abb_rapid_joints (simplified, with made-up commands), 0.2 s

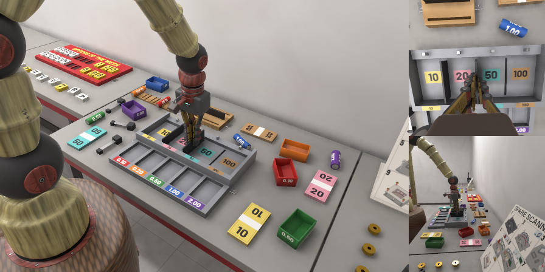R joints -19 1 34 109 1 32 -7, 470 153 47, 6 3 -100, 42 -91 0, 4. Torso joints 187. Base. Camera 93 -507 630, 43 68 -60, 86 -51 4
MoveAbsJ [-18.9,0.9,33.6,109.2,0.7,32.1,-6.8], v10, fine, tool0;
g_MoveTo 3.8;
Set_torso [187.2];
Set_base [0.0,0.0,0.0];

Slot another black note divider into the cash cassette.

MoveAbsJ [-18.7,1.9,33.4,108.5,1.0,33.5,-7.2], v20, fine, tool0;
g_MoveTo 0.0;
Set_base [0.1,0.1,0.0];
